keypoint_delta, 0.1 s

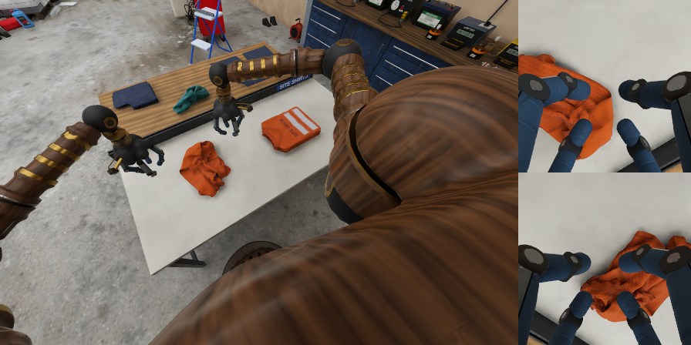R -145 667 632, 0 100 0, -83 0 -56, 50, tips 0 -35 179, 35 0 179, 0 35 179, -34 0 179. L -486 666 404, 0 100 0, -83 0 -56, 50, tips 0 35 179, 35 0 179, 0 -35 179, -35 0 179. Base. Head -34 60. Camera 935, 0 87 49, 100 0 0

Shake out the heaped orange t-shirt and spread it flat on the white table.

R500521501495500497503500502t500500500i500500500m500500500r501500500 L500520501503500502495500497t500500500i500500500m500500500r500500500 B500500500
